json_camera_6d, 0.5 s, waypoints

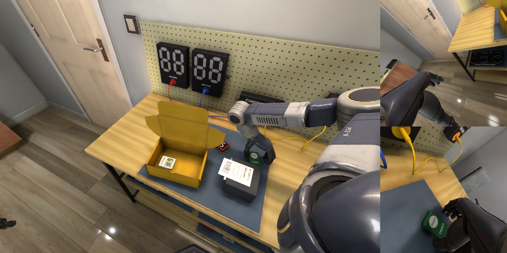R 283 129 675, -3 83 55, 99 11 -11, 62, tips 15 8 125, 21 85 125, 4 85 125, -12 86 122, -27 88 109. L -448 291 364, 0 70 72, 34 67 -66, 96, tips 15 12 123, 21 -106 124, 4 -106 125, -13 -107 122, -28 -104 102. Base. Head -20 46. Camera 617, 0 -70 -72
{"right": {"position": [0.283, 0.129, 0.675], "rotation": [0.152, -0.544, 0.825, 0.988, 0.112, -0.108], "gripper": 0.062, "thumb": [0.015, 0.008, 0.125], "index": [0.021, 0.085, 0.125], "middle": [0.004, 0.085, 0.125], "ring": [-0.012, 0.086, 0.122], "little": [-0.027, 0.088, 0.109]}, "left": {"position": [-0.448, 0.291, 0.364], "rotation": [0.941, -0.243, 0.236, 0.339, 0.675, -0.655], "gripper": 0.096, "thumb": [0.015, 0.012, 0.123], "index": [0.021, -0.106, 0.124], "middle": [0.004, -0.106, 0.125], "ring": [-0.013, -0.107, 0.122], "little": [-0.028, -0.104, 0.102]}, "base": [0.000, 0.000, 0.000], "head": [-0.345, 0.797]}

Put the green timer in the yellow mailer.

{"right": {"position": [0.283, 0.141, 0.687], "rotation": [0.160, -0.542, 0.825, 0.986, 0.117, -0.115], "gripper": 0.046, "thumb": [0.015, 0.015, 0.125], "index": [0.021, 0.075, 0.125], "middle": [0.004, 0.075, 0.125], "ring": [-0.012, 0.076, 0.122], "little": [-0.027, 0.080, 0.109]}, "left": {"position": [-0.448, 0.291, 0.364], "rotation": [0.941, -0.244, 0.235, 0.339, 0.675, -0.655], "gripper": 0.096, "thumb": [0.015, 0.012, 0.123], "index": [0.021, -0.106, 0.124], "middle": [0.004, -0.106, 0.125], "ring": [-0.013, -0.107, 0.122], "little": [-0.028, -0.104, 0.102]}, "base": [0.000, 0.000, 0.000], "head": [-0.344, 0.797]}
